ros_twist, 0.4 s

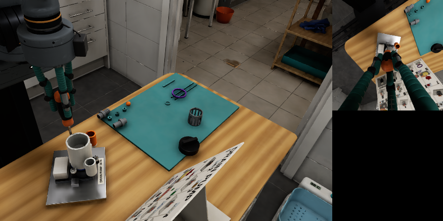R 394 51 234, -1 2 -100, -26 97 2, 31. Base. Camera 880 -180 672, -47 60 -65, 74 67 8

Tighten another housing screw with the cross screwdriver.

twist: {linear: {x: -0.006, y: -0.001, z: 0.002}, angular: {x: 0.02, y: 0.01, z: -2.17}}
gripper: {position: 0.018}
cmd_vel: {linear: {x: 0.000, y: 0.000}, angular: {z: 0.000}}
